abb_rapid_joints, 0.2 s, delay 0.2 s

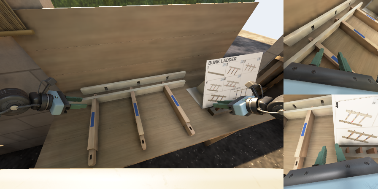R joints 94 91 -84 118 -97 34 0, 482 -408 121, 60 31 -74, 46 -89 0, 28. L joints 141 83 -130 124 -89 32 -8, 474 304 145, 50 -50 -70, -71 -71 0, 46. Torso joints 423. Base. Head 0 48. Camera 184 0 529, 67 0 -74, 0 -100 0
T_ROB_R: MoveAbsJ [94.1,91.4,-84.5,118.3,-97.1,33.8,0.4], vmax, fine, tool0;
T_ROB_R: g_MoveTo 27.7;
T_ROB_L: MoveAbsJ [140.7,83.1,-129.8,124.1,-89.4,31.5,-8.2], vmax, fine, tool0;
T_ROB_L: g_MoveTo 45.7;
Set_torso [422.6];
Set_base [0.0,0.0,0.0];
Set_head [-0.1,48.1];

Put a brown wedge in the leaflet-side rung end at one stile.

T_ROB_R: MoveAbsJ [90.3,95.3,-86.7,117.1,-108.0,28.1,14.4], vmax, fine, tool0;
Set_base [0.0,-0.1,0.0];
Set_head [-0.2,48.1];
